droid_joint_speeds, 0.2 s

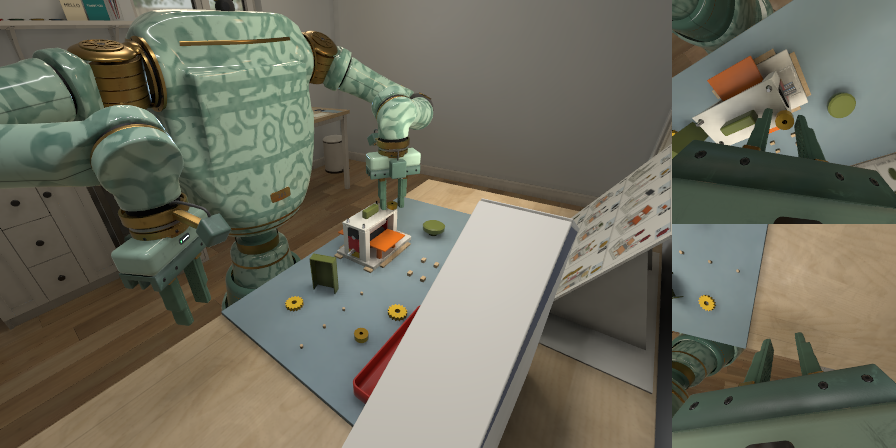R joints 80 75 -83 128 113 -102 54, 366 -327 160, 0 0 -100, 50 -87 0, 31. L joints 59 40 -67 125 110 -129 -97, 369 154 121, 0 0 -100, 63 78 0, 32. Torso joints 328. Base. Camera 739 -423 450, -61 63 -49, 74 67 -7

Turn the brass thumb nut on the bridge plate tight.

[0.00, 0.00, 0.00, 0.01, 0.01, 0.00, 0.00, 0.72, 0.19, 0.05, -0.22, 0.00, -0.06, 0.22, 1.94, 0.71, -0.002, 0.000, 0.000, 0.00]
